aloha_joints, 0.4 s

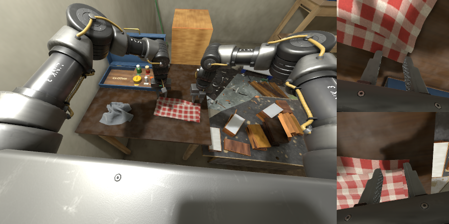R joints 93 14 -111 86 -70 5 -23, 555 -133 38, 0 0 -100, 8 -100 0, 36. L joints 99 2 -127 76 -56 17 -9, 581 87 37, 0 0 -100, -8 100 0, 36. Torso joints 705. Head 5 58. Camera 119 6 586, 53 5 -85, 9 -100 0
[1.736, 0.041, -2.215, 1.333, -0.985, 0.305, -0.165, 0.33, 1.630, 0.252, -1.942, 1.495, -1.216, 0.082, -0.403, 0.32, 0.705, 0.086, 1.014]

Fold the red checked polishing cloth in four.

[1.736, 0.031, -2.222, 1.312, -0.983, 0.319, -0.258, 0.33, 1.625, 0.254, -1.929, 1.482, -1.229, 0.081, -0.329, 0.32, 0.704, 0.086, 1.014]
